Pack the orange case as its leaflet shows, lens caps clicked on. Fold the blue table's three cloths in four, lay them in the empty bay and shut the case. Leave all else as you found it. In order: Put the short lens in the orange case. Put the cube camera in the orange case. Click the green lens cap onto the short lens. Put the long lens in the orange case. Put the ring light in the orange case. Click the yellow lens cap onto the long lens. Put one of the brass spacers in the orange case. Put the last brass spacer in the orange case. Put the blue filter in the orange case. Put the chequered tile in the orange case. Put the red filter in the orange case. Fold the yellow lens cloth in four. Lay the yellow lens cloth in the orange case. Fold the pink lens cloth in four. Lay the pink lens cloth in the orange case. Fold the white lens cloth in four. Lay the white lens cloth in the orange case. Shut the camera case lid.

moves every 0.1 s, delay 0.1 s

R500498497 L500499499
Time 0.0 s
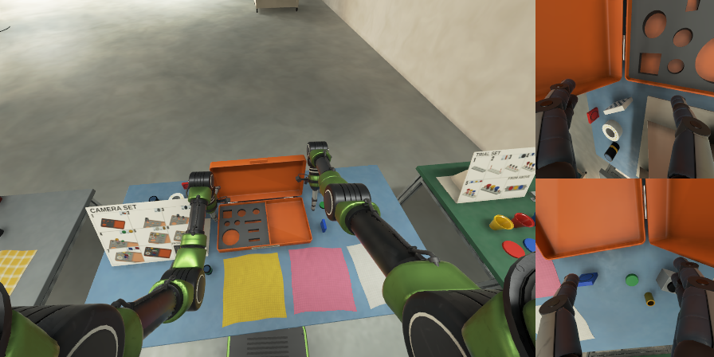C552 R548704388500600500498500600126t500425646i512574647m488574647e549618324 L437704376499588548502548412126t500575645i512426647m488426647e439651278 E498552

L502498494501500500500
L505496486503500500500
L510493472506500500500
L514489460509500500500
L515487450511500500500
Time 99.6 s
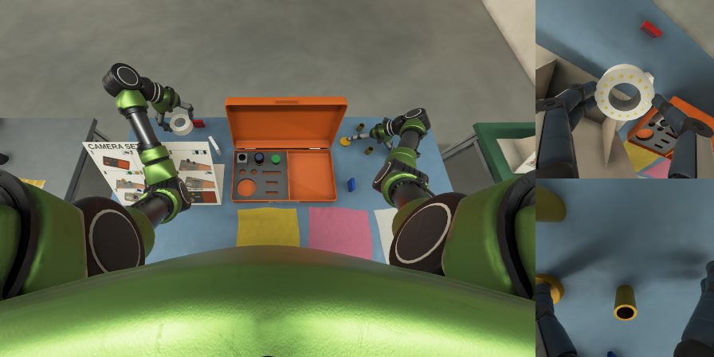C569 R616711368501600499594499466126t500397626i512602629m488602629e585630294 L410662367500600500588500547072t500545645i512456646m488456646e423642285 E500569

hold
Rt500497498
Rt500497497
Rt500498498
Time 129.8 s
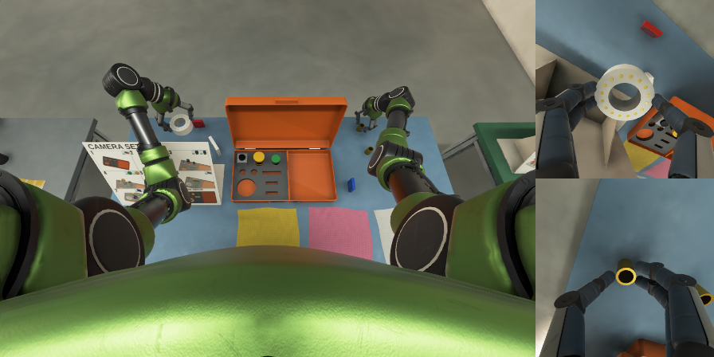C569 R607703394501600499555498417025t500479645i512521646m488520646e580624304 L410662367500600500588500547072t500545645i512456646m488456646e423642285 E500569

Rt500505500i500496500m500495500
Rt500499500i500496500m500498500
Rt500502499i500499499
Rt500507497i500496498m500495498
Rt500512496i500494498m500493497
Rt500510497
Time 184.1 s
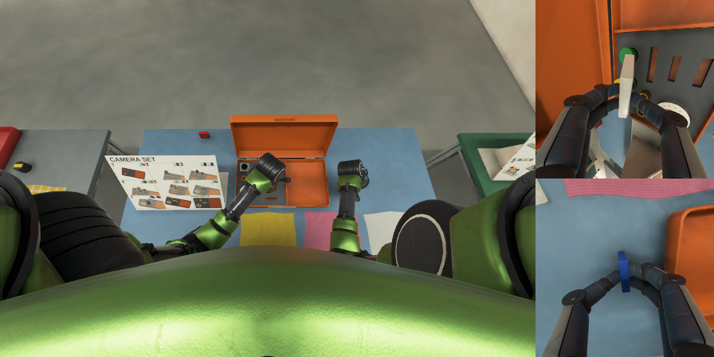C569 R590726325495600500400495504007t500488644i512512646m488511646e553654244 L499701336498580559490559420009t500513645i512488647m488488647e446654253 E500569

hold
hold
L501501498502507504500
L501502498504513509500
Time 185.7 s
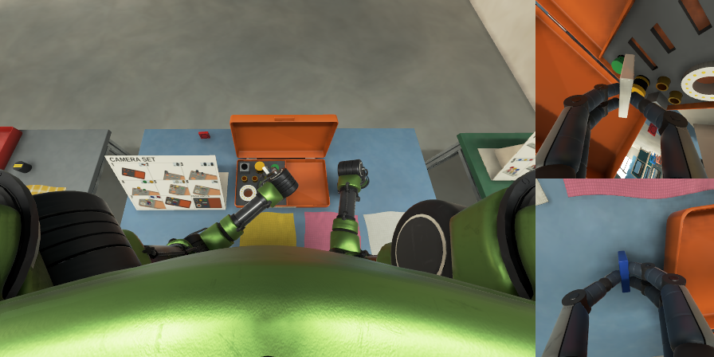C569 R590726325495600500400495504007t500488644i512512646m488511646e553654244 L502704336505577564421542456009t500513645i512488647m488488647e446654253 E500569

L501501499497522514500
L501501500497522513500
L501501500497523513500
L501501500497523512500
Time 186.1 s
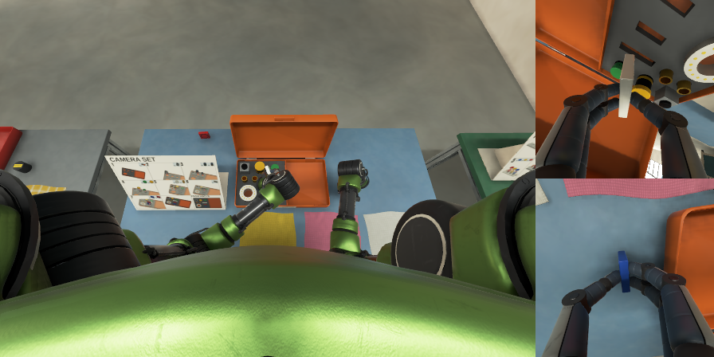C569 R590726325495600500400495504007t500488644i512512646m488511646e553654244 L502705336509580560407528476009t500513645i512488647m488488647e447654253 E500569

L500501500496523512500
L500501500496524511500
L500501500496524511500
L501500501496525510500
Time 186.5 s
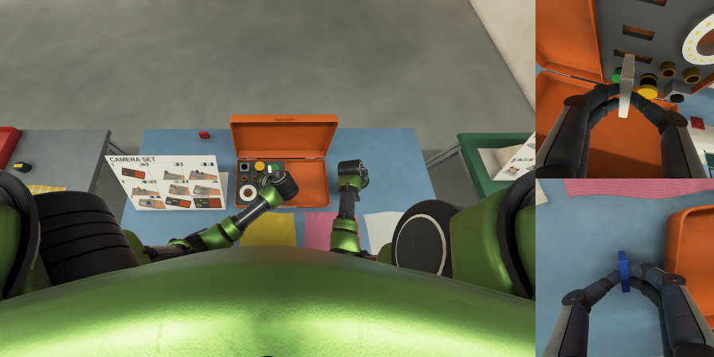C569 R590726325495600500400495504007t500488644i512512646m488511646e553654244 L503706336513584553401515500009t500513645i512488647m488488647e446654252 E500569

L501500501497525509500
L500500501497525508500
L500501500497525508500
L500501500497525507500
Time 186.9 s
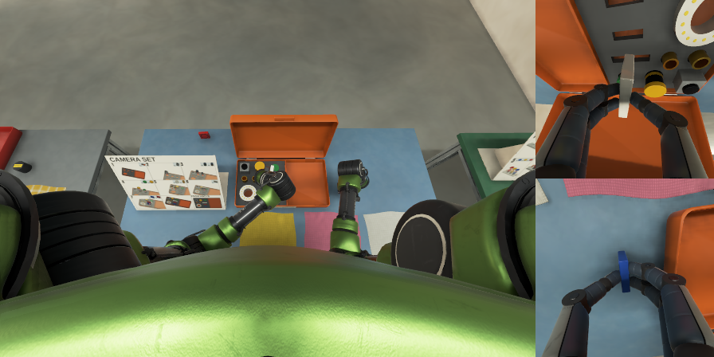C569 R590726325495600500400495504007t500488644i512512646m488511646e553654244 L503706337518587546404506526009t500513645i512488647m488488647e445654251 E500569

L500500501497525507500
L500500502497525506500
L500500502498526505500
L500500501498526505500
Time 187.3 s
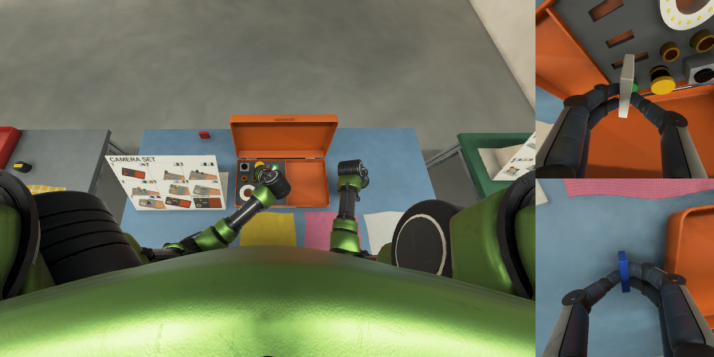C569 R590726325495600500400495504007t500488644i512512646m488511646e553654244 L504707337522590537414501551009t500513645i512488647m488488647e443654250 E500569

L499500501498526504500
L499499502498526504500
L499500502498526503500
L500501502498526502500
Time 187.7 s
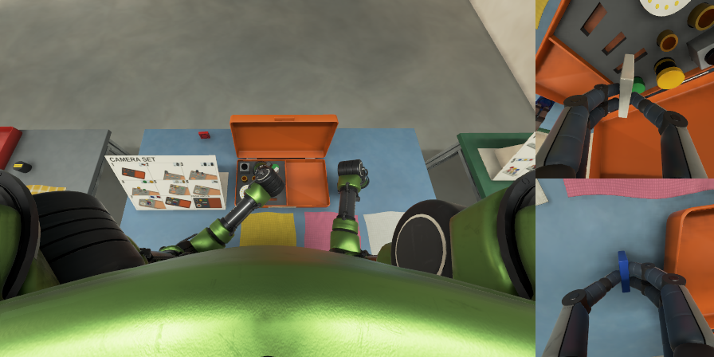C569 R590726325495600500400495504007t500488644i512512646m488511646e553654244 L504707338527592527432499573009t500513645i512488647m488488647e441654248 E500569

L500501502498526502500
L499501503498526502500
L499501503498526501500
L499502503498526501500
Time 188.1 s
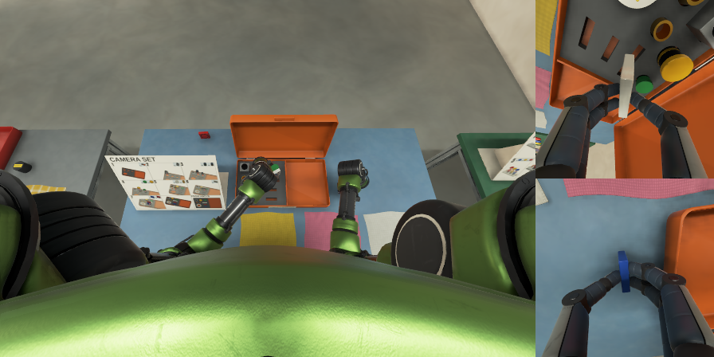C569 R590726325495600500400495504007t500488644i512512646m488511646e553654244 L504708338531594514458500591009t500513645i512488647m488488647e441654247 E500569

L499502503498527500500
L500503503498527500500
L500506503498526500500
L500511503498524500500
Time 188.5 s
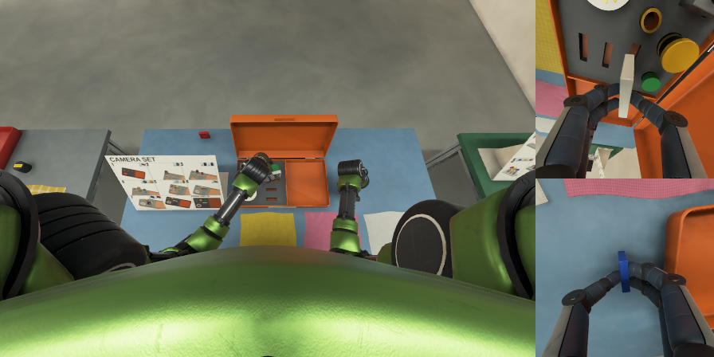C569 R590726325495600500400495504007t500488644i512512646m488511646e553654244 L504709339533594504482503598009t500513645i512488647m488488647e442654247 E500569

L499515502498518500500
Rt500513495i500487495m500486494 L499518501
L499517500
L499514499
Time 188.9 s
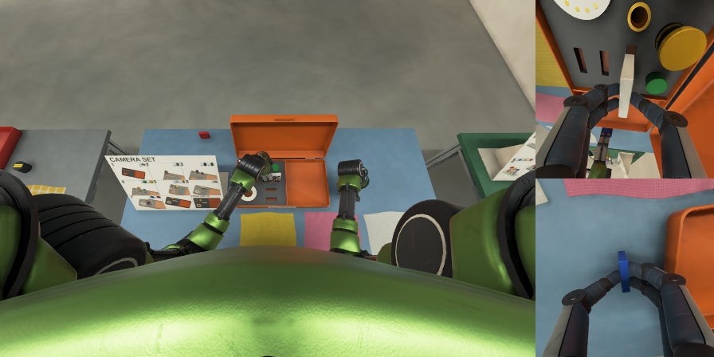C569 R590726325495600500400495504007t500487645i512511646m488511646e553654243 L504715340533594495501505600009t500513645i512488647m488488647e444654250 E500569

L499509499
hold
L500501499
hold
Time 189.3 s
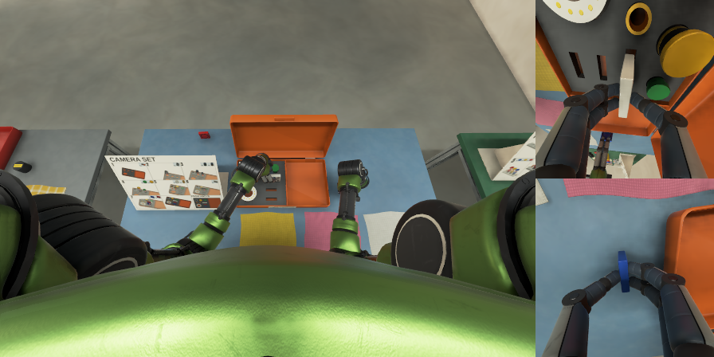C569 R590726325495600500400495504007t500487645i512511646m488511646e553654244 L504717340533594495501505600009t500513645i512488647m488488647e444654250 E500569

hold
L499500499
hold
L499502500
L499502500
L499503500
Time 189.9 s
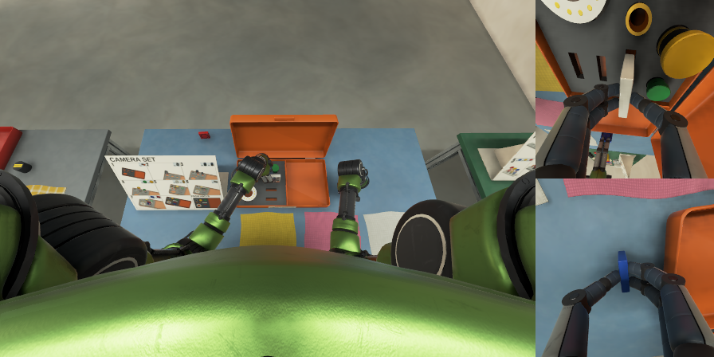C569 R590726325495600500400495504007t500487645i512511646m488511646e553654244 L504718340533594495501505600009t500513645i512488647m488488647e444654250 E500569

L498503500
L498503500
hold
hold
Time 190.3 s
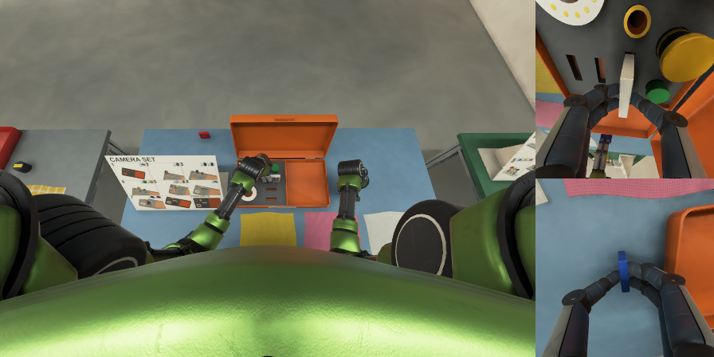C569 R590726325495600500400495504007t500487645i512511646m488511646e553654244 L504719340533594495501505600009t500513645i512488647m488488647e444654250 E500569

Lt500487495i500515494
hold
hold
L500500499
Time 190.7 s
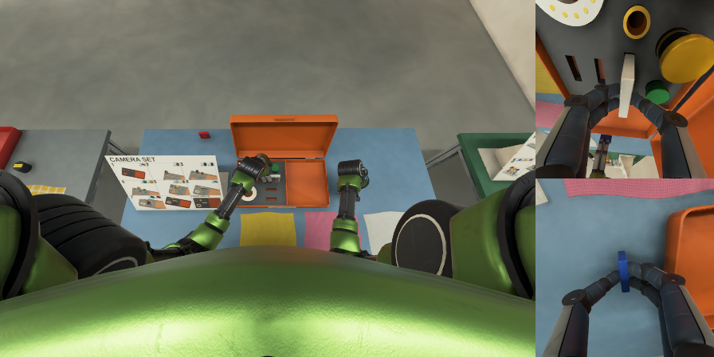C569 R590726325495600500400495504007t500487645i512511646m488511646e553654244 L504719340533594495501505600009t500514645i512488647m488488647e444654250 E500569

hold
L500501499
L499502499
L499502499
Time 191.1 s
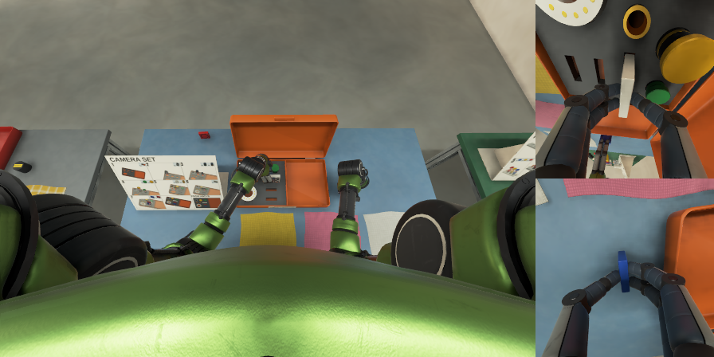C569 R590726325495600500400495504007t500487645i512511646m488511646e553654244 L504720340533594495501505600009t500514645i512488647m488488647e444654250 E500569

L499502499
hold
L500501500
hold
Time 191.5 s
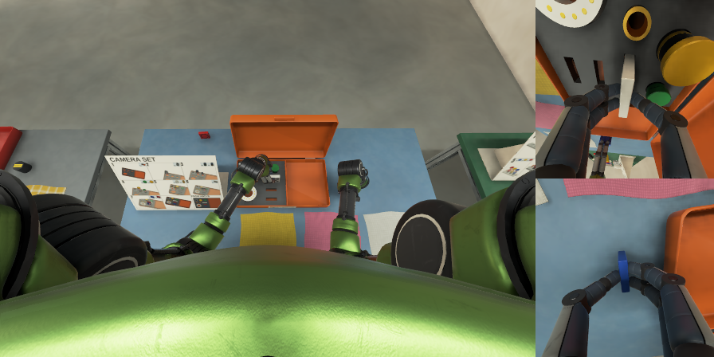C569 R590726325495600500400495504007t500487645i512511646m488511646e553654244 L504721340533594495501505600009t500514645i512488647m488488647e444654250 E500569

hold
L499499499
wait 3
L500500499
L500501499
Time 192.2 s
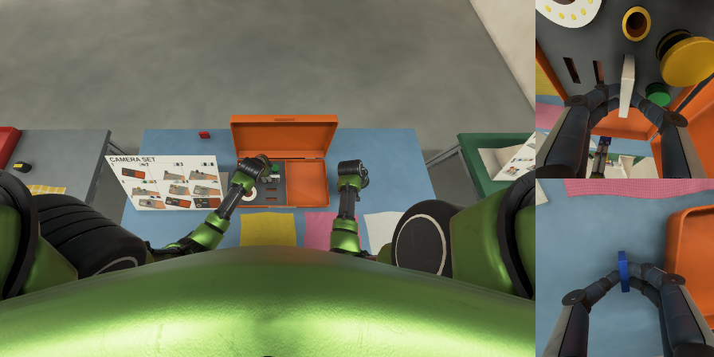C569 R590726325495600500400495504007t500487645i512511646m488511646e553654244 L504721340533594495501505600009t500514645i512488647m488488647e444654251 E500569

L500502499
L500503499
L499504499
L499504499
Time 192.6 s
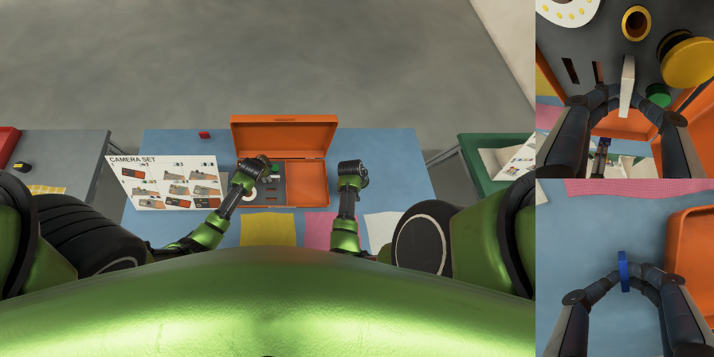C569 R590726325495600500400495504007t500487645i512511646m488511646e553654244 L504722340533594495501505600009t500514645i512488647m488488647e444654251 E500569

L499504499
L500503499
hold
hold
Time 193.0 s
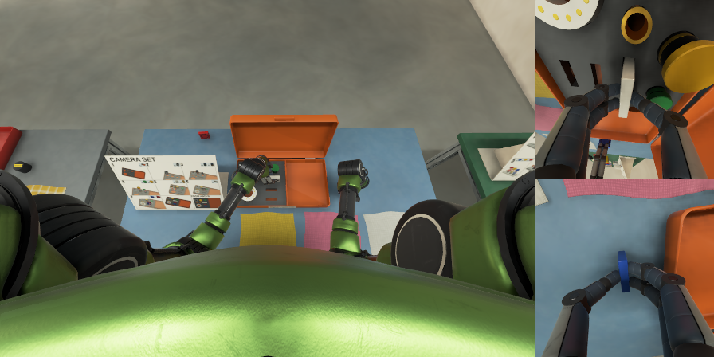C569 R590726325495600500400495504007t500487645i512511646m488511646e553654244 L504723340533594495501505600009t500514645i512488647m488488647e444654251 E500569

hold
Lt500493497i500507497m500507497
Lt500499500i500501500m500501500
Lt500501500i500498500m500498500
Lt500502500i500497500m500497500
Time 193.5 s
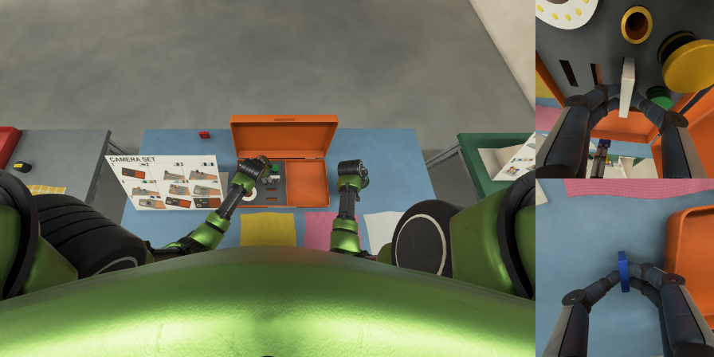C569 R590726325495600500400495504007t500487645i512511646m488511646e553654244 L504723341533594495501505600011t500515646i512488647m488487647e444654251 E500569

Lt500504500i500496500m500496500
Lt500505500i500495500m500495500
L499500499
Lt500501500
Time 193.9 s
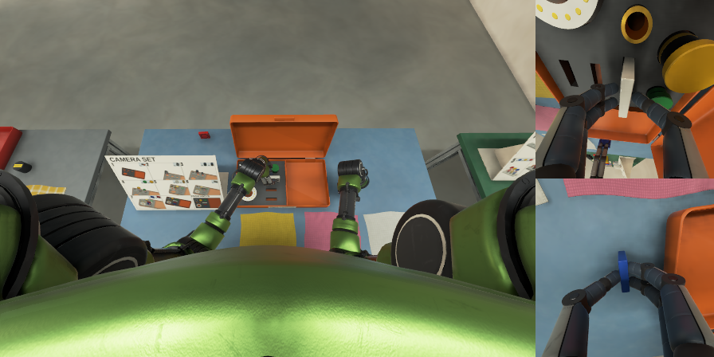C569 R590726325495600500400495504007t500487645i512511646m488511646e553654244 L504723340533594495501505600021t500520646i512482647m488482647e444654251 E500569

hold
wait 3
L500494499
L500488499
L498478500
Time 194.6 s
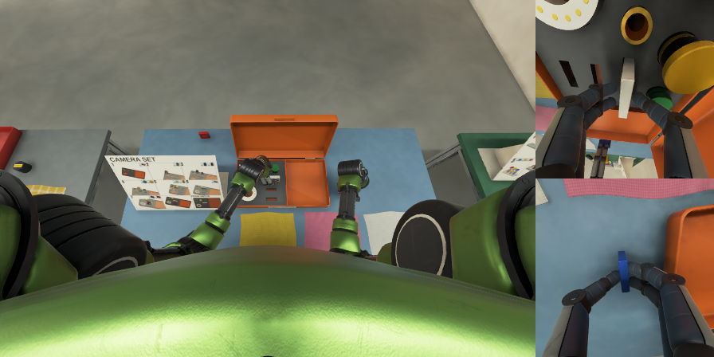C569 R590726325495600500400495504007t500487645i512511646m488511646e553654244 L504723340533594495501505600022t500520646i512481647m488481647e444654251 E500569

R499498499 L494469501501498502500t500501500i500499500m500499500
R499493499 L485461504502494504500
R499487499 L475456507504489508500t500502500i500498500
R500477499 L466454510505485510500
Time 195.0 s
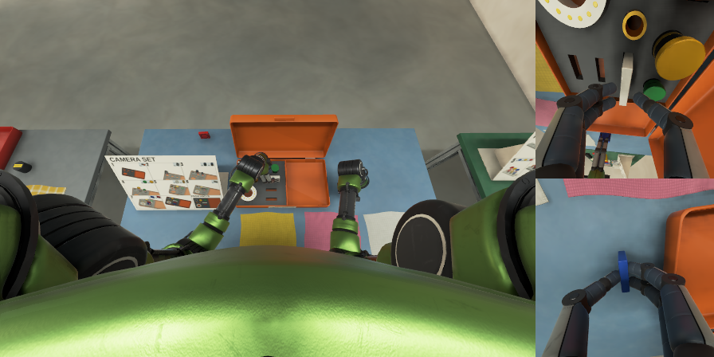C569 R590726325495600500400495504007t500487645i512511646m488511646e553654243 L502715341532595497499504600023t500520646i512481647m488480647e444654250 E500569

R498469499 L461453512506482512500m500499500
R492463498500496500500 L459453513506481513500
R483462497500492500500 L458453514506481513500t500501500i500499500m500498500
R472469495500486500500 L456455516506481513500
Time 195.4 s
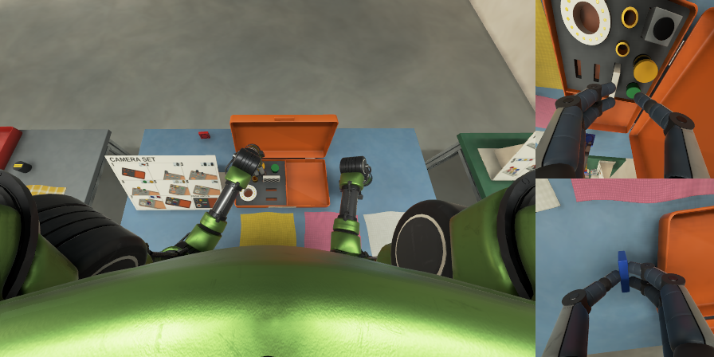C569 R590718325495600500400495503007t500487645i512511646m488511646e553654242 L491701345520598507482497598025t500522646i512479647m488480647e443654248 E500569

R462477493501481499500 L455458518506482513500t500502500i500498500m500498500
R454485492501477499500 L452463521505483513500
R451489491501476499500 L450469524504485512500t500502500i500498500m500498500
R450492492500475499500 L448478529503487511500
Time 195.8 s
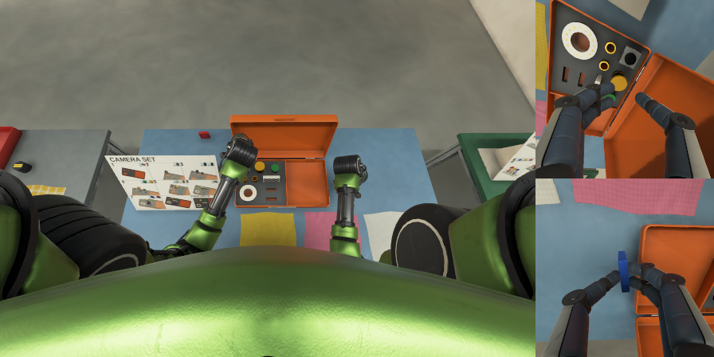C569 R577709323497600500402497482007t500487645i512511646m488511646e553653233 L475687352503599516463486592029t500524646i512477647m488477647e445654251 E500569

R451493492500475499500 L448487533501490510500t500502500i500498500
R451494493500475499500 L449499536499493509500
R451495493500475500500 L451509537498497507500m500499500
R452495493500475500500 L453518538496500505500
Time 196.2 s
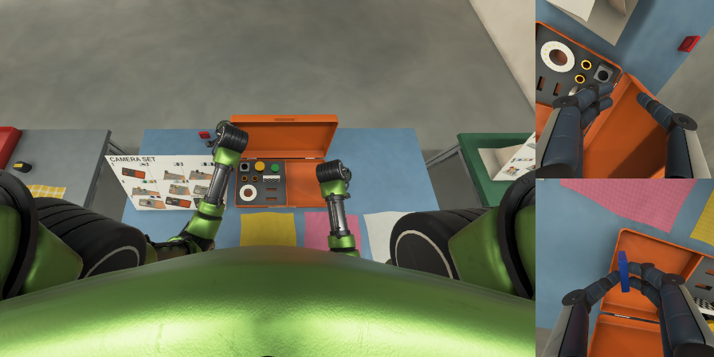C569 R562707322499600499410499457007t500487645i512511646m488511646e558652228 L459683363492598516455482587033t500526646i512476647m488476647e447654260 E500569

R453496493500475500500 L455524539495502504500t500501499i500499499m500498499
R454497493500475500500 L457527539495503504500
R454498494499475501500 L458529539494504504500t500501500i500498500m500498500
R454500495499475501500 L458529540493505505500
